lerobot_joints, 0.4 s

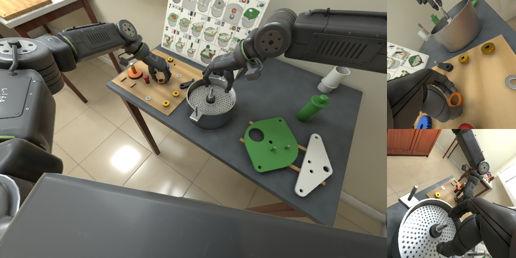R joints 104 34 -104 106 101 -44 -2, 481 2 136, 0 -1 -100, 31 95 0, 51, tips 13 8 104, 20 71 105, 5 71 105, -8 34 55, -18 33 50. L joints 87 41 -105 59 135 -64 -82, 595 237 18, 0 0 -100, -9 100 0, 24, tips 13 -21 104, 20 -58 105, 5 -58 105, -8 -34 49, -18 -34 44. Torso joints 684. Base. Head 10 60. Camera 120 13 487, 49 9 -87, 17 -98 0
{"right_j1.pos": 104.4, "right_j2.pos": 33.6, "right_j3.pos": -103.9, "right_j4.pos": 106.2, "right_j5.pos": 100.7, "right_j6.pos": -44.4, "right_j7.pos": -1.8, "right_grip.pos": 63, "right_thumb_x.pos": 12.6, "right_thumb_y.pos": 7.8, "right_thumb_z.pos": 104.4, "right_index_x.pos": 20.1, "right_index_y.pos": 71.2, "right_index_z.pos": 105.5, "right_middle_x.pos": 5.3, "right_middle_y.pos": 71.3, "right_middle_z.pos": 104.9, "right_ring_x.pos": -8.4, "right_ring_y.pos": 34.3, "right_ring_z.pos": 55.1, "right_little_x.pos": -17.9, "right_little_y.pos": 33.0, "right_little_z.pos": 50.0, "left_j1.pos": 87.0, "left_j2.pos": 41.1, "left_j3.pos": -105.1, "left_j4.pos": 59.2, "left_j5.pos": 134.9, "left_j6.pos": -63.9, "left_j7.pos": -81.6, "left_grip.pos": 30, "left_thumb_x.pos": 12.7, "left_thumb_y.pos": -21.2, "left_thumb_z.pos": 104.4, "left_index_x.pos": 20.2, "left_index_y.pos": -58.0, "left_index_z.pos": 104.9, "left_middle_x.pos": 5.0, "left_middle_y.pos": -57.5, "left_middle_z.pos": 104.9, "left_ring_x.pos": -8.4, "left_ring_y.pos": -34.0, "left_ring_z.pos": 49.5, "left_little_x.pos": -18.2, "left_little_y.pos": -34.1, "left_little_z.pos": 44.2, "t1.pos": 683.8, "forward.pos": 0.0, "left.pos": 0.0, "turn_left.pos": 0.0, "pan.pos": 10.1, "tilt.pos": 60.0}

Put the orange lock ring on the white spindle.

{"right_j1.pos": 110.2, "right_j2.pos": 51.9, "right_j3.pos": -103.1, "right_j4.pos": 119.9, "right_j5.pos": 105.2, "right_j6.pos": -53.2, "right_j7.pos": -5.9, "right_grip.pos": 100, "right_thumb_x.pos": 12.5, "right_thumb_y.pos": -10.7, "right_thumb_z.pos": 103.6, "right_index_x.pos": 20.2, "right_index_y.pos": 88.9, "right_index_z.pos": 104.6, "right_middle_x.pos": 5.3, "right_middle_y.pos": 89.7, "right_middle_z.pos": 105.0, "right_ring_x.pos": -8.4, "right_ring_y.pos": 34.3, "right_ring_z.pos": 55.1, "right_little_x.pos": -17.6, "right_little_y.pos": 33.1, "right_little_z.pos": 50.1, "left_j1.pos": 91.5, "left_j2.pos": 43.1, "left_j3.pos": -105.0, "left_j4.pos": 65.4, "left_j5.pos": 133.3, "left_j6.pos": -64.4, "left_j7.pos": -75.9, "left_grip.pos": 11, "left_thumb_x.pos": 13.1, "left_thumb_y.pos": -31.6, "left_thumb_z.pos": 102.1, "left_index_x.pos": 19.5, "left_index_y.pos": -53.1, "left_index_z.pos": 103.3, "left_middle_x.pos": 4.9, "left_middle_y.pos": -51.6, "left_middle_z.pos": 103.1, "left_ring_x.pos": -8.4, "left_ring_y.pos": -35.0, "left_ring_z.pos": 48.1, "left_little_x.pos": -18.0, "left_little_y.pos": -34.6, "left_little_z.pos": 42.8, "t1.pos": 683.5, "forward.pos": 0.1, "left.pos": 0.0, "turn_left.pos": 0.0, "pan.pos": 10.1, "tilt.pos": 60.0}
